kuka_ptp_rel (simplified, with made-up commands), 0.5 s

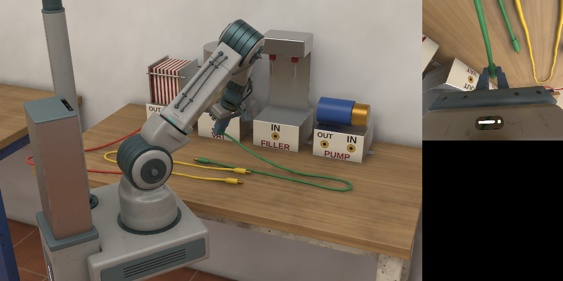R joints 0 46 46 103 -12 32 -60, 464 379 102, -11 43 -90, -97 -23 0, 17. Torso joints 529. Base. Camera -342 -1185 898, 40 81 -43, 89 -45 -3

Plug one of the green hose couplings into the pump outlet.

PTP_REL {A1 6.22, A2 -2.02, A3 -6.37, A4 -1.10, A5 3.76, A6 -4.31, A7 7.52}
GRIP(0.0)
